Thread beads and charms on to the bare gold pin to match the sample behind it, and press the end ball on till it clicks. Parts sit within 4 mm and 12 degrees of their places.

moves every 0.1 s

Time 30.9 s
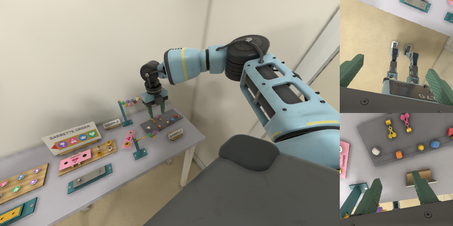C539 R487595361504600494585500553053e556522340 L435528257500600500581500558110e388498201 E463541

R498518525502546501500
R499522525502545500500
R498521526503545500500
R498522525503545500500
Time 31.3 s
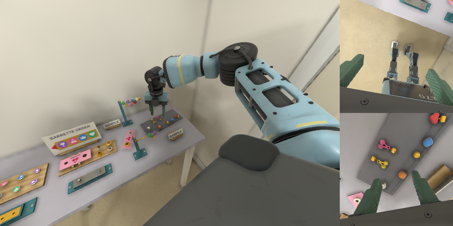C539 R486606374499600497597500478053e553527341 L435528257500600500581500559110e387498201 E463540

R498521524503543499500e489517502
R499520523502541499500e487517502
R499516519502533499500
R499511513501523499500
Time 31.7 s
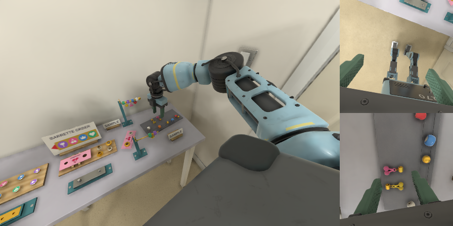C539 R486613383500600500571500430053e547533341 L435528257500600500581500559110e387498201 E463540

R499506507501513500500
R501502503501506500500
R501500501500501500500
hold
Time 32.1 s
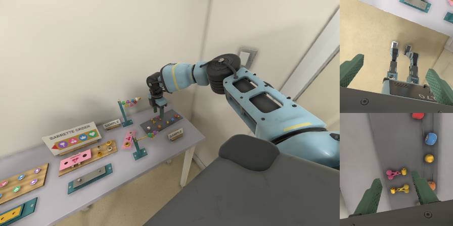C539 R486615384500600500565500424053e546534342 L435528257500600500581500559110e387498201 E463540

hold
hold
R500508499
R500517499
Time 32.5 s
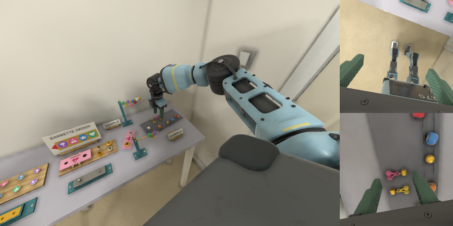C539 R486617384500600500565500424053e546535342 L435528257500600500581500559110e387498201 E463540

R500520500
R500516501
R500509500
hold
